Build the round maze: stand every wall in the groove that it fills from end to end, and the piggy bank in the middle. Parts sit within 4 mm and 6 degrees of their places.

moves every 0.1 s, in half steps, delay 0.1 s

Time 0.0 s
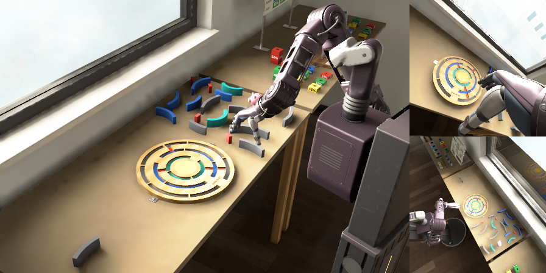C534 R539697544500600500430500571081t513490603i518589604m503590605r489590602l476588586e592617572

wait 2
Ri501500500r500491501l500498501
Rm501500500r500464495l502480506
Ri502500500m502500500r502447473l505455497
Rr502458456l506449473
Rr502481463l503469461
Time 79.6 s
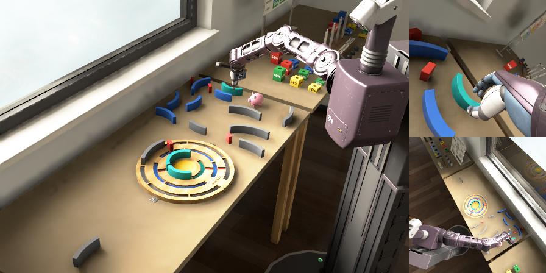C534 R543748721500600500520500598028t512519604i520560606m506560605r491533555l482532550e583668659

R499518496t500505500i500494500m500495500
R500534494
R500530494i500493499m500495500
R499516496t500504500i500493499m500495500
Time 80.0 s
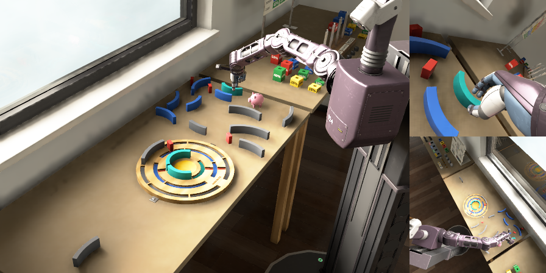C534 R543752720500600500520500598020t512523604i520555606m506555605r491533555l482532550e581671658

Ri500494500m500495500
R501502496t500504500m500495500
Rt500499500i500501500m500495500
Rm500495500
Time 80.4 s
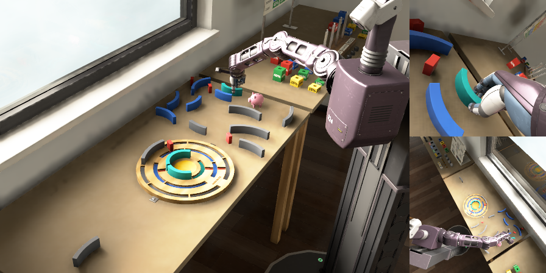C534 R543754720500600500520500598012t512525605i520550606m506550605r491533555l482532550e581672657

Rt501506499i499495499m499498499
R501498498t501514496i499492498m499497497r500501498l501501498
Rt502518494i498491497m499496496r500500497
Rm500494497l501500498
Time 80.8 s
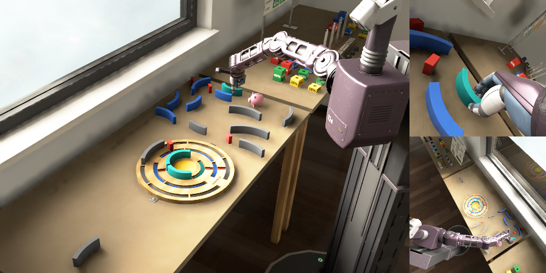C534 R543754720500600500520500598010t512526604i520549605m505549605r492534554l482533549e581672657

Rt502515495l501498499
hold
hold
Rl501499501
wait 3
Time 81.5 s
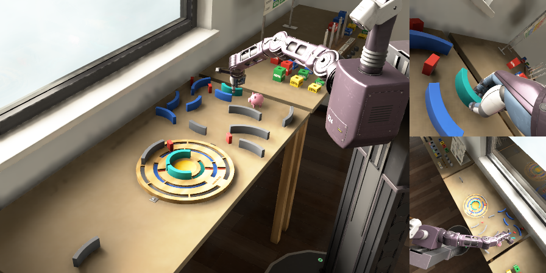C534 R543754720500600500520500598010t512527604i519549605m506549605r492533552l483531548e581672657

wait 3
R501496496499502497500
R501492496
R499486496
R501478496
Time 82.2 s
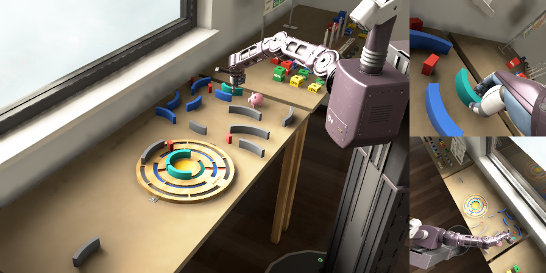C534 R543753720501600499521500598010t512527604i519549605m506549605r492533552l483531548e581672658

R501460496
R501448496
R501460498
hold
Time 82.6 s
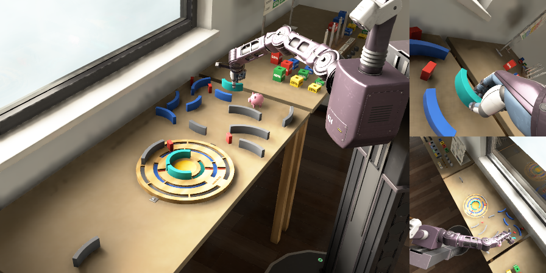C534 R543745720501600500521500598010t512527604i519549605m506549605r492533552l483531548e584666659

R499496497
hold
hold
R489466483502494501500
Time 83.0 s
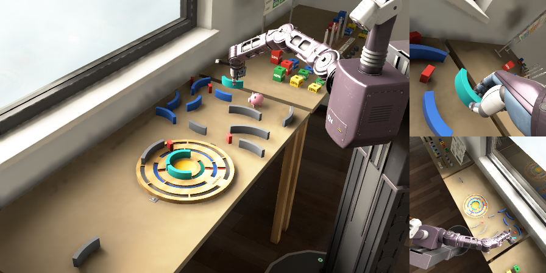C534 R543744720501600499521500598010t512527604i519549605m506549605r492533552l483531548e585666660

R474438467502486501500
R453446447500476500500
R437474428500468500500
R428490416500464500500
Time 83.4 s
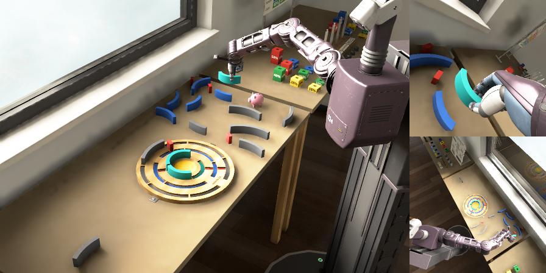C534 R536735712501600500508500600010t512527604i519549605m506549605r492533552l483531548e588660661

R430492413499464502500
R435490410499462502500
R438490407499462502500
R443492407499462502500
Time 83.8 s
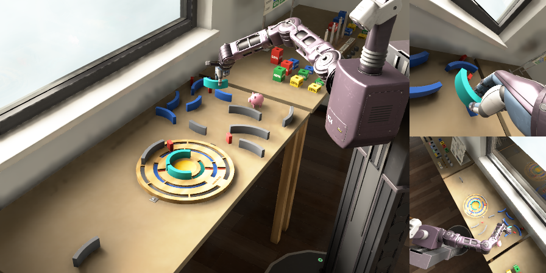C534 R521733694500600501481499598010t512527604i519549605m506549605r492533552l483531548e587661661

R447494406499462502500
R453494406502462501500
R458494406500460500500
R462496405499462502500
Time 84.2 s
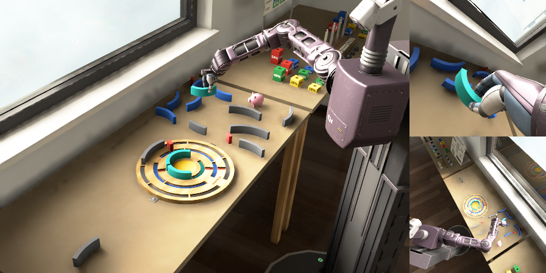C534 R510732675499600501455499589010t512527604i519549605m506549605r492533552l483531548e584662660

R465496402499462502500
R472498402499462502500
R476500402499462502500
R480500399499462502500
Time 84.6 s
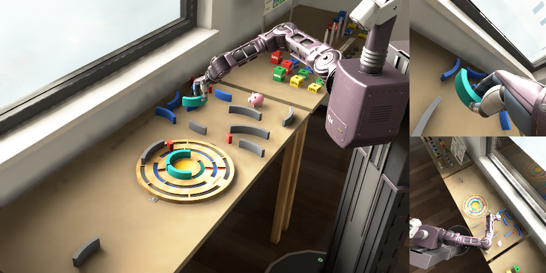C534 R503732655498600500432498574010t512527604i519549605m506549605r492533552l483531548e581665658

R484502398500460500500
R489502396500460500500
R494504395497462501500
R498504395497462501500e473512486
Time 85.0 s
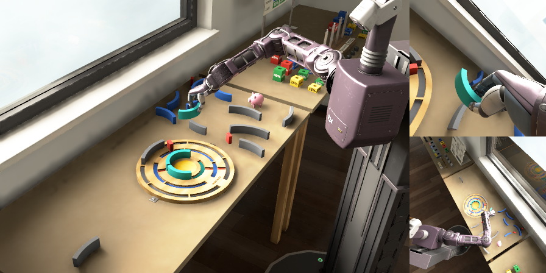C534 R500732634498600500414498552010t512527604i519549605m506549605r492533552l483531548e576669656

R503506393497462501500
R507504394499462502500
R511508393500462500500
R516508391500462500500
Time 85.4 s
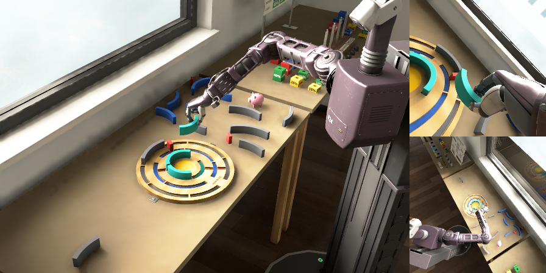C534 R500734612497600498404497526010t512527604i519549605m506549605r492533552l483531548e570673652

R521508391497462501500
R525506392497462501500
R526508399498466499500
R522510423500474500500
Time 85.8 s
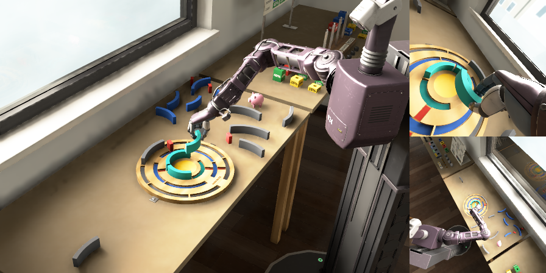C534 R505735590497600497400497499010t512527604i519549605m506549605r492533552l483531548e564679647

R515510452500484500500
R509506476500492500500
R504502489498496499500
R502500494
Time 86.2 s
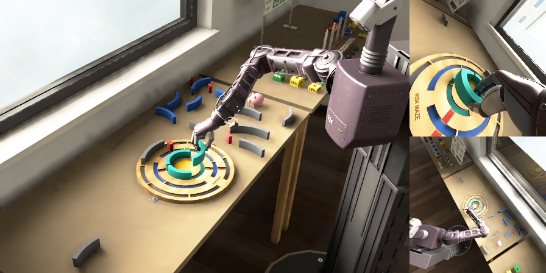C534 R507737580498600497401497489010t512527604i519549605m506549605r492533552l483531548e562681644

R501500498
hold
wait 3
R502498501
R502500501
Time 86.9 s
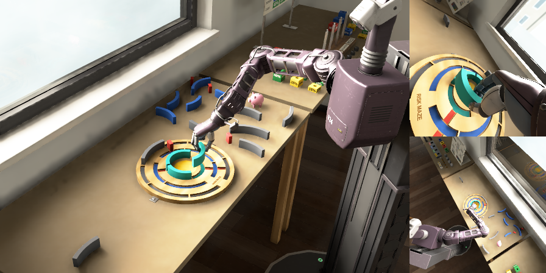C534 R507737580498600496401497488010t512527604i519549605m506549605r492533552l483531548e562681645

hold
hold
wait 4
R503512499502500501500
R503528499e499506497
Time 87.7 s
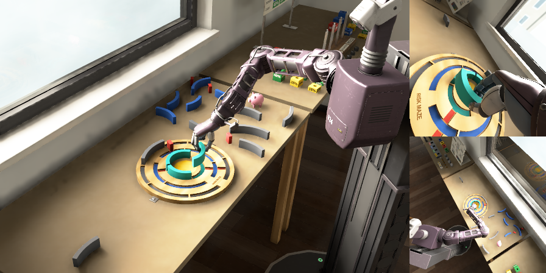C534 R507738581498600496401497488010t512527604i519549605m506549605r492533552l483531548e562681644

R503544499e498514493
R501550498499502502500e500518494
R503542499
R503526499
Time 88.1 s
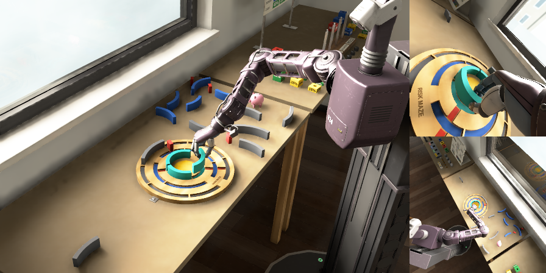C534 R507747580497600496401497489010t512527604i519549605m506549605r492533552l483531548e562685643

R503518499
R501514498
R501508498
R501504498
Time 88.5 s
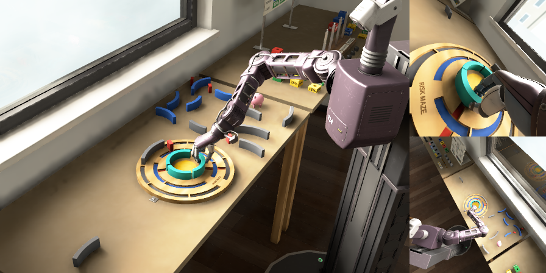C534 R507751581497600496401497489010t512527604i519549605m506549605r492533552l483531548e562686642

hold
hold
hold
R501500498t501507498i499496499m500497499
Rt501500500i500499500m500499500
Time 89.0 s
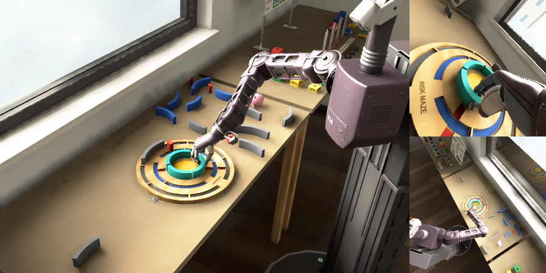C534 R507751581497600496401497489010t512527604i519549605m506549605r492533552l483531548e562686642

Rt500498500i500502500m500502500
R503494499t500496500i500504500m500504500
R503470499t500492500i500510500m500510500r500500501l500501501
R501448503t500494500
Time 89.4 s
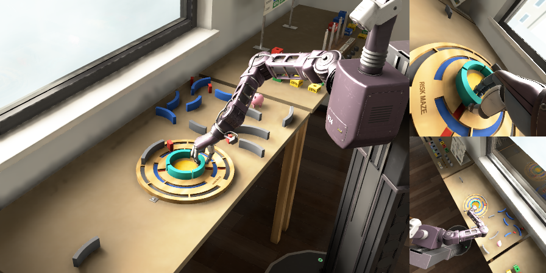C534 R507749580497600496401497489020t512522604i519554606m506554605r492533553l483531548e562685643

R502456518503496499500t500497500r500500502
R506478536503490499500l500501500
R512486566503484499500l500501500
R522486591503480499500r500501501
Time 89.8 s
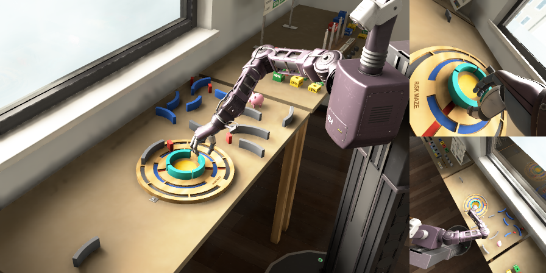C534 R508743588498600498402498483029t512519604i520560606m506560605r492533555l483532549e567679649

R533488602503480499500m499500500l500501501
R543492599503482499500
R552498596503484497500
R561504588503486499500
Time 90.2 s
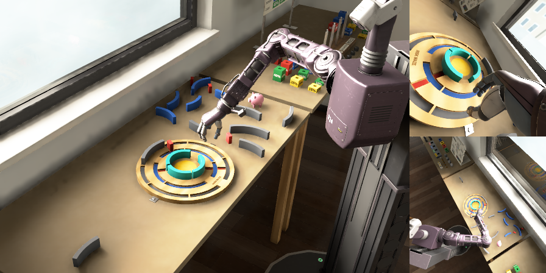C534 R517741609499600499405499470029t512519604i520560606m505560605r492534555l482533550e582666659

R569512580503488499500
R572516571501490498500
R557524553501494498500
R540528532
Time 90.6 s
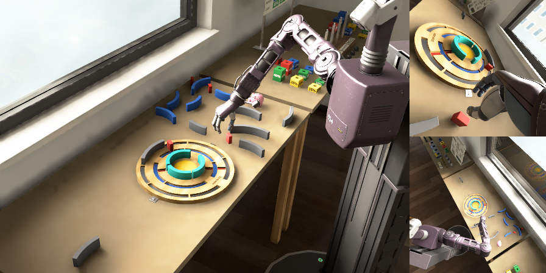C534 R531744624500600500407500463029t512519604i520560606m505560605r492534555l482533550e593656662

R519522511500498500500
R508512503
hold
R501500498
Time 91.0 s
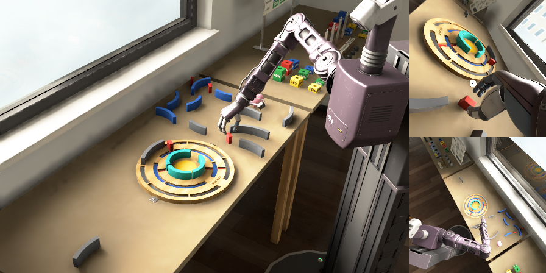C534 R533748626500600500407500462029t512519604i520560606m505560605r492534555l482533550e594657662

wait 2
R499518497501504498500t500505500i500494500m500495500
R499536497501508498500
R499532497i500493499m500495500
R499516497502504501500t500504500i500493499m500495500
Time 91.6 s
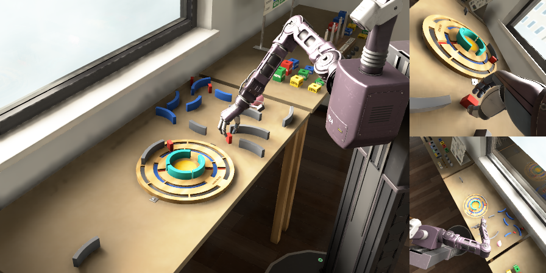C534 R533752626501600500406501465020t512523604i520555606m505555605r492534555l482533550e592660662

R501506498i500494500m500495500
Rt500504500m500495500
R501502498t500504500i500495500m500495500
Rt500501500i500498500m500499500
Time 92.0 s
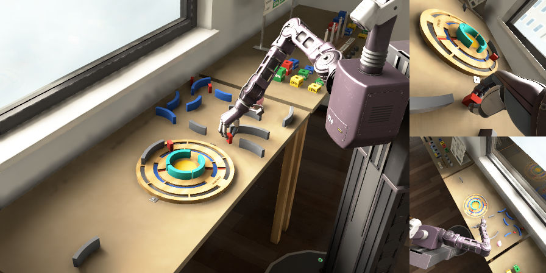C534 R533753626500600501406500466012t512525605i520549606m505550606r492534555l482533550e591661662

Rt501507498i499496498m500498498r500500499
Rt502513496i499495498m500495497r500500497l500500498
Rt502516495i499493497m500494497
hold
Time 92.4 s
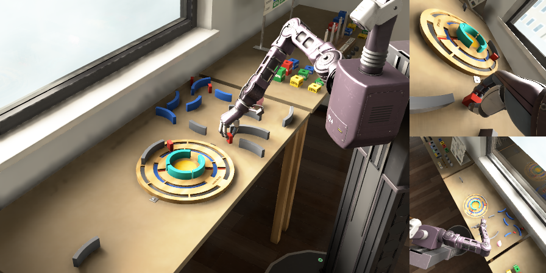C534 R533754626500600501406501466010t512526604i520548606m505549605r492534554l482533549e591661662

Ri498492497m500493497r500500498l501500498
R499500497r500500498
Rt502515495r500500498l501500498
R499500497
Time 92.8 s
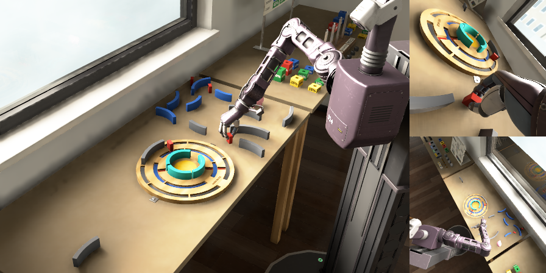C534 R533754626500600501406500466009t512527604i520548605m506549605r492534551l483533547e591661662

Rr500500498l500500498
hold
hold
Rr500501498l501499501
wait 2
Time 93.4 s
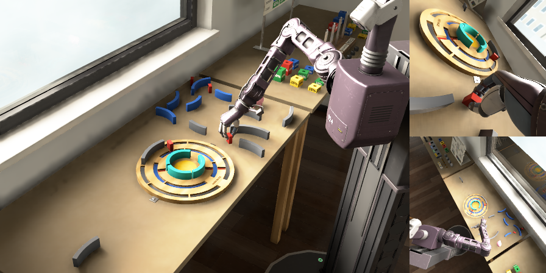C534 R533754626500600501406501466009t512527604i519548605m506549605r492535548l483532545e591661662

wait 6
R501498498498500499500
R501494498
R500486500
R501478498499498502500
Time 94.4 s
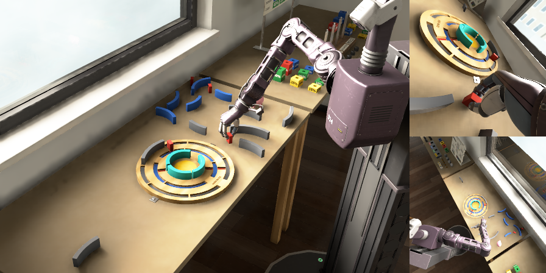C534 R533753626501600500406500466009t512527604i519548605m506549605r492535548l483532545e592660662

R501462498
R499448497500500500500
R501462498
hold
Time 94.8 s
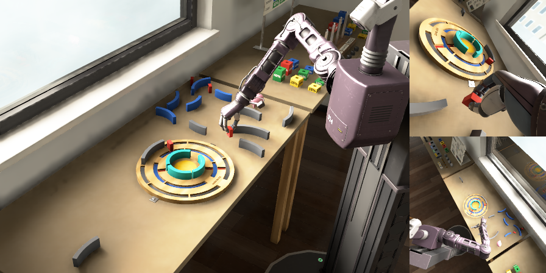C534 R533744626500600500406500466009t512527604i519548605m506549605r492535548l483532545e595655662

hold
hold
hold
R509470482e516490502
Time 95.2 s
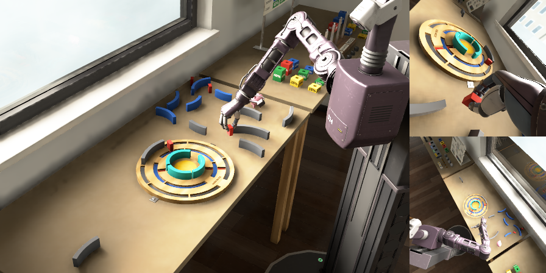C534 R533744626500600500406500466009t512527604i519548605m506549605r492535548l483532545e595655662

R518446462500498500500
R530454434500494500500
R537476411500490500500
R528490395500486500500
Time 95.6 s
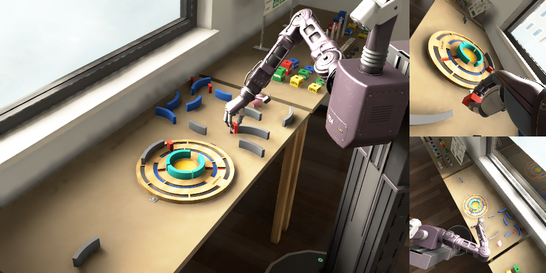C534 R539736614500600500407500462009t512527604i519548605m506549605r492535548l483532545e598654662

R512494392500482500500
R489494396500474500500
R469494404500468500500
R456496422500464500500
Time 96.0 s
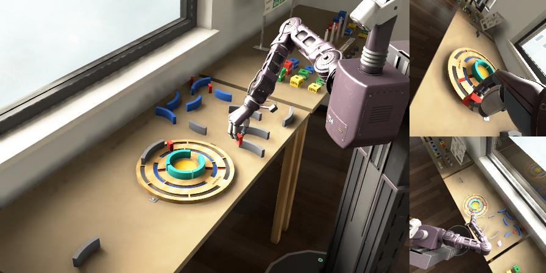C534 R537735593500600500415500447009t512527604i519548605m506549605r492535548l483532545e585663660

R450496439500462500500
R448496455500460500500
R449498464500460500500
R455500473500462500500
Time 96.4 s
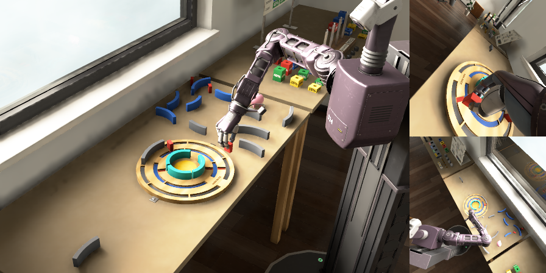C534 R527734583500600500433501425009t512527604i519548605m506549605r492535548l483532545e574670655

R459502479499462502500
R464504483499462502500
R467504486499462502500e464504476
R470506489502462501500
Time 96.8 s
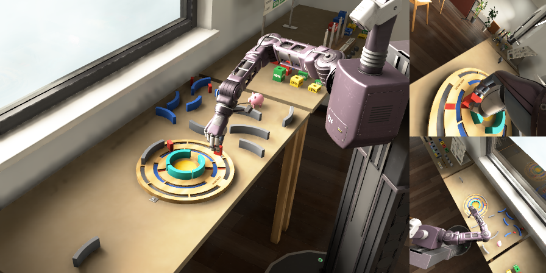C534 R518735579500600500456500410009t512527604i519548605m506549605r492535548l483532545e567672650

R476506491502462501500
R482508491500462500500
R486506493499464502500
R491506495499474502500
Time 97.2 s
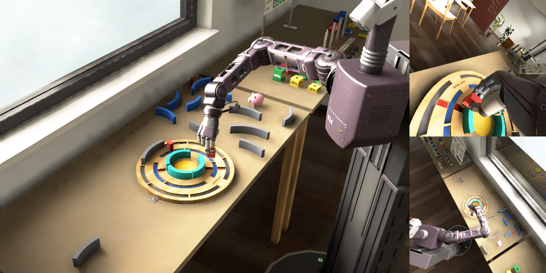C534 R514737578500600500481500402009t512527604i519548605m506549605r492535548l483532545e561674646

R497506497500482500500
hold
R501500498502496501500
R501500498
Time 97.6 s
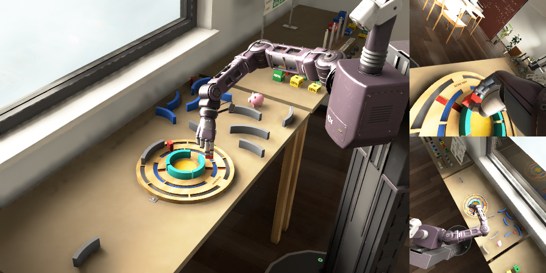C534 R513738578500600500490500401009t512527604i519548605m506549605r492535548l483532545e559675644

hold
hold
hold
hold
hold
R503498499
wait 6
R503512499498498499500
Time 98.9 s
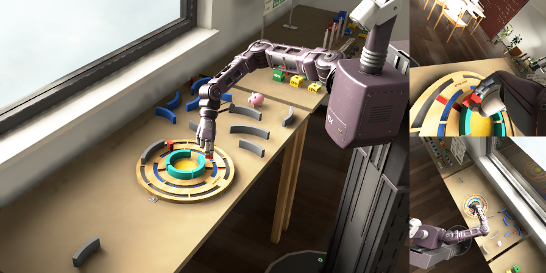C534 R513738578499600501490501401009t512527604i519548605m506549605r492535548l483532545e559675644

R503528499
R503544499498498499500
R503550499
R503542499
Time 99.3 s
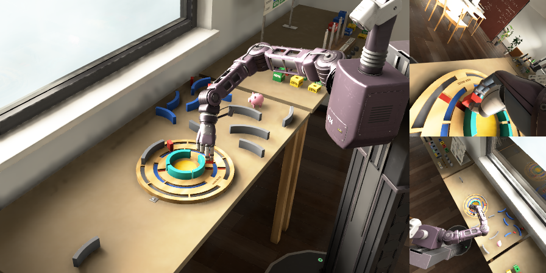C534 R513746578500600499491499400009t512527604i519548605m506549605r492535548l483532545e559679643

R501526498
R501518498
R501514498
R503510499
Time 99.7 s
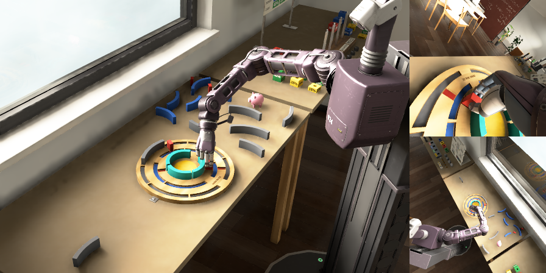C534 R513751578500600499491499400009t512527604i519548605m506549605r492535548l483532545e558681641

R503504499
hold
R501500498
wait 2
Rt501508498i499496499m500497499l499500500
R501502498t499500500i500499500m500499500l500500501
Rt500498500i500502500m500502500l501500500
R503496499t500496500i500504500m500504500l501500500
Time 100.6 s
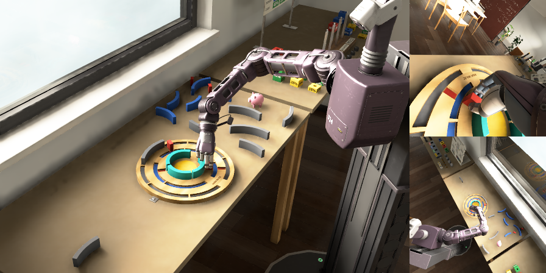C534 R513751578500600499491499400012t512525605i520549606m506550605r492535548l483532546e558682641

R503470499t500492500i500511500m500510500r500500502l500500501
R504448499r500498503l500500503
R518456504500502500500t500497500m499506500r500499505l500500502
R537478509r500500503e521476525
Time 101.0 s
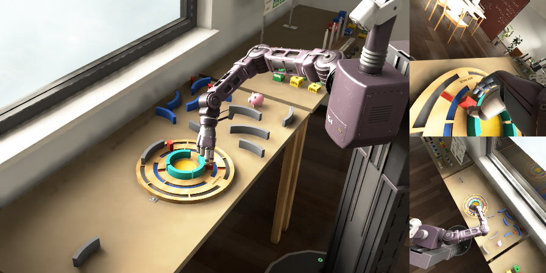C534 R515744578500600499491499400029t512518605i520559606m506559605r492533551l482532548e560678644

R565486521500504500500r500500502l500500501
R585484531500504500500r500500502
R595486543500506500500
R595488550500506500500l500501501
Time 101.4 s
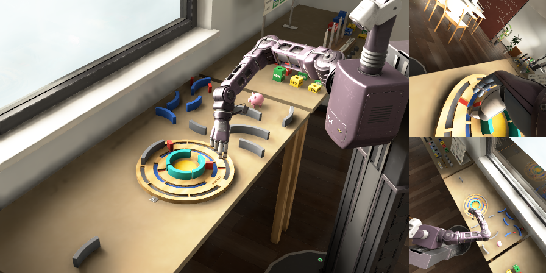C534 R530741585499600499488499401029t512519605i520560606m505560605r492534554l482532549e571672653

R589490560501506498500r499500502
R582492568501506498500
R570496577501506498500l500500501
R561500584501506498500
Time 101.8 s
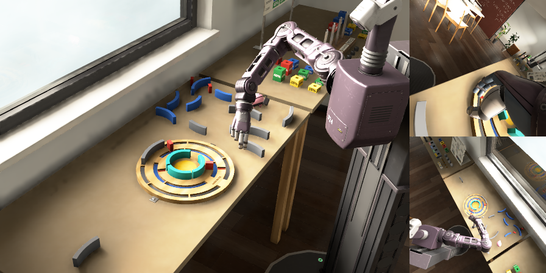C534 R547740599500600500483499401029t512519605i520560606m505560605r491533556l482533550e589661661

R547504592501506498500
R536506598500506500500e567470508
R522508602500506500500
R513512603502506501500
